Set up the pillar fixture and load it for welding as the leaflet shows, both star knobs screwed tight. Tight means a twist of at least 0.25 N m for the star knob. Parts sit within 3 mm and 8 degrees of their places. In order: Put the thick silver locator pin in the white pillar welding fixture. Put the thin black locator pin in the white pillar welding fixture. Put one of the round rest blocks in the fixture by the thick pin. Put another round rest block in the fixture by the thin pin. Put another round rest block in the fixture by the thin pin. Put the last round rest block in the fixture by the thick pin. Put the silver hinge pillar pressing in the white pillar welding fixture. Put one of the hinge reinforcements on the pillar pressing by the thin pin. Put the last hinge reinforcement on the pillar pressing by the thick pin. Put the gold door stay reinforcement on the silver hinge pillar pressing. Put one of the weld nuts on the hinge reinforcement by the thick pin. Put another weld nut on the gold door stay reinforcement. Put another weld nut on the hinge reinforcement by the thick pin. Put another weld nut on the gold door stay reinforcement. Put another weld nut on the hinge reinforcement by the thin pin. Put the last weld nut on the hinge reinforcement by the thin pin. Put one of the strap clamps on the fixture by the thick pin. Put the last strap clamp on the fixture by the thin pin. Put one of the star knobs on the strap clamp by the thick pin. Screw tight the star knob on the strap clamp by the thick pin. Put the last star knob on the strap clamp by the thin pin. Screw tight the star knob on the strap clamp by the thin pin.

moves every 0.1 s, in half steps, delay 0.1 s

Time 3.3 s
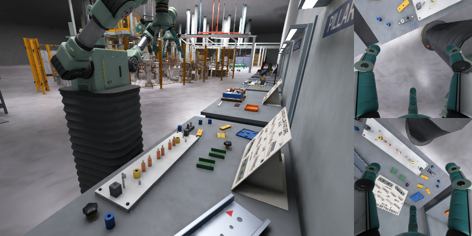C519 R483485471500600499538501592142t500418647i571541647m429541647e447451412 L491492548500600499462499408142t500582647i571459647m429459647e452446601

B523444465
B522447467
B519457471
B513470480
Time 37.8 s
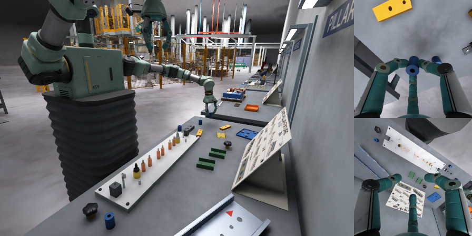C519 R479484432500600500548500588057t500464646i532518646m468518646e437450381 L562589564513599505440512421021t500519646i517490646m485491646e487514577

L420456367500486500500
L413482357500484500500
L411492352500484500500
L409496352500484502500
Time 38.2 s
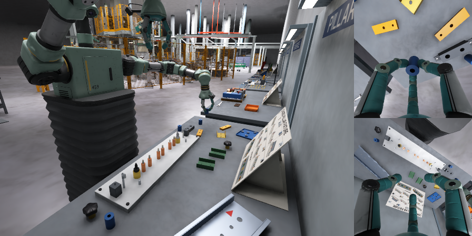C519 R479484432500600500548500588057t500464646i532518646m468518646e437450381 L551584544513599507446513417021t500519646i517490646m485491646e485512578

L409496352498484502500e537512463
L409496354498482502500
L411496354498482500500
L411496354500484500500
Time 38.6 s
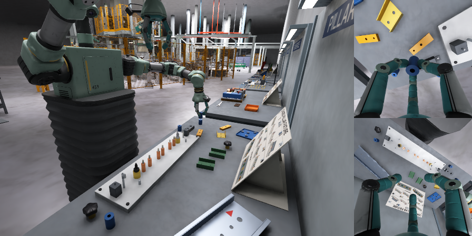C519 R479484432500600500548500588057t500464646i532518646m468518646e437450381 L537584520512599508454512412021t500519646i517490646m485491646e491515572

L411498354500484500500
L411506354500484500500
L415518361500484500500
L427542382500486500500
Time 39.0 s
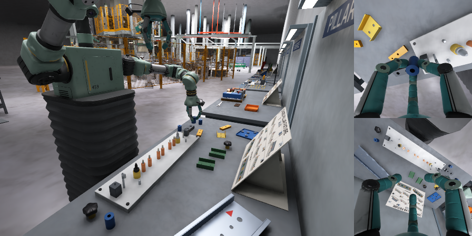C519 R479485432500600500548500588057t500464646i532518646m468518646e437450381 L523584496511599509463512408021t500519646i517490646m485491646e502520557

L445564411500490502500
L466568447
L482558474
L491538491
